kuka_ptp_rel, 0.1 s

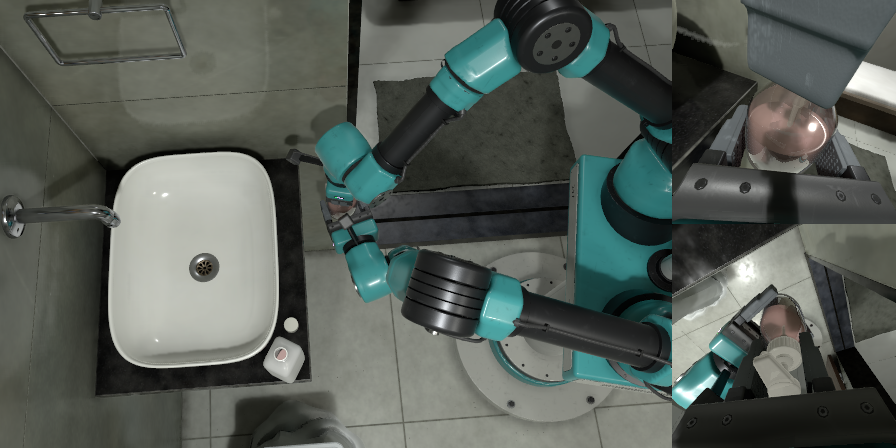R joints -21 50 98 -29 42 45, 646 -52 875, 1 0 -100, -1 -100 0, 33. L joints -8 65 114 -50 -65 -10, 650 -57 794, 48 -87 -14, -87 -49 1, 66. Camera 576 433 2077, 6 -32 -94, -99 -15 -1

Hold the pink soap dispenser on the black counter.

R: PTP_REL {A1 0.03, A2 0.08, A3 -0.15, A4 0.02, A5 0.06, A6 10.69}
R: GRIP(28.5)
L: GRIP(61.5)
